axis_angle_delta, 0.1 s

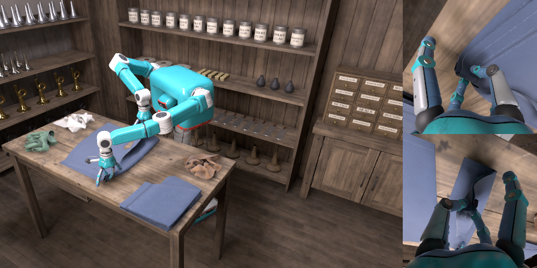R 324 77 908, 0 0 -100, 8 100 0, 0, tips 0 -12 122, 75 0 122, 0 2 123, -76 0 121. L 645 271 825, 3 0 -100, 38 -92 1, 1, tips 0 11 122, 77 0 121, 0 -4 125, -80 0 120. Base. Camera 1043 1465 1774, -55 -67 -50, -78 62 3

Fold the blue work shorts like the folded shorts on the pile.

right position: -0.3 -0.3 1.0; rotation: 0.00 0.01 1.00 7.0; gripper: 0.0; thumb: 0.0 2.4 -1.7; index: 0.0 0.0 0.0; middle: 0.0 -3.2 -3.2; ring: 0.0 0.0 0.0
left position: 0.2 -0.6 1.7; rotation: -0.11 -0.99 0.00 2.0; gripper: 0.0; thumb: 0.0 -2.4 -1.7; index: -0.1 0.0 0.1; middle: 0.0 3.8 -3.7; ring: 0.2 0.0 0.1
base: 0.0 0.0 0.0
